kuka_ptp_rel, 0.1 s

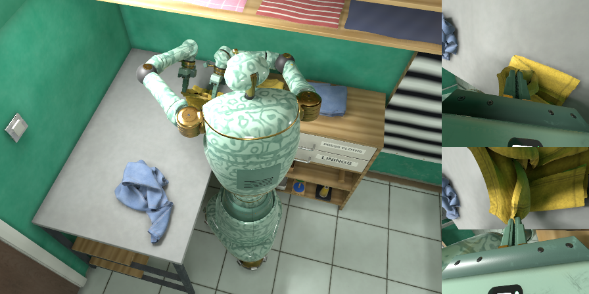R joints 90 4 -83 84 -104 96 -9, 397 110 114, -39 32 -86, 75 -44 -50, 2. L joints 108 35 -108 88 156 -133 -20, 467 251 112, -44 26 -86, 74 -44 -51, 3. Torso joints 255. Base. Camera -790 221 1501, 54 -6 -84, -15 -99 -2

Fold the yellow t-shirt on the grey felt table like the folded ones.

R: PTP_REL {A1 -1.37, A2 0.67, A3 0.04, A4 -2.25, A5 1.20, A6 -0.24, A7 -3.24}
R: GRIP(2.4)
L: PTP_REL {A1 -1.61, A2 -2.65, A3 -0.49, A4 -4.27, A5 0.57, A6 -1.02, A7 -1.38}
L: GRIP(0.0)
